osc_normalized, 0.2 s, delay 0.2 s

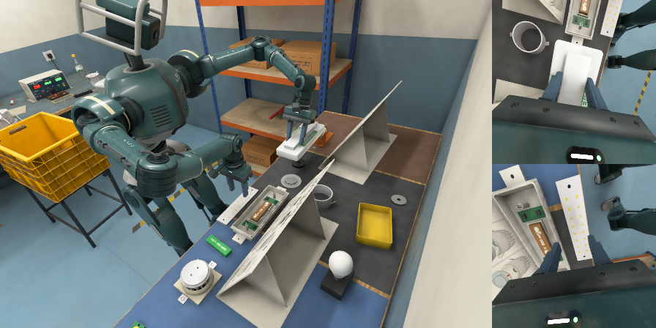R 362 -30 85, 0 1 -100, -99 17 0, 51. L 490 214 179, -6 -35 -94, -99 16 0, 43. Base. Camera 772 -632 754, -41 68 -61, 89 45 -10

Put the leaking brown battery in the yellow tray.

[0.205, -0.012, 0.002, 0.000, 0.000, 0.000, 0.09, 0.000, 0.000, 0.000, 0.000, 0.000, 0.000, 0.39, 0.000, 0.000, 0.000]
